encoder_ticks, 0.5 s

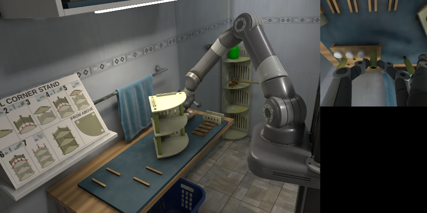R joints 59 41 28 104 -39 20 -86, 608 -363 99, 40 -14 -91, 33 94 0, 17, tips 0 -22 176, 30 121 161, 0 19 178, -30 120 161. Torso joints 711. Base. Camera 100 949 802, 40 -82 -42, -91 -40 -9
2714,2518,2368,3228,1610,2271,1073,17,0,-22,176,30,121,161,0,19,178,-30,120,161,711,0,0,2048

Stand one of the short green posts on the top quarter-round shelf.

2741,2490,2404,3226,1620,2315,1041,2,0,-15,174,30,105,171,0,6,174,-30,105,171,711,0,0,2048
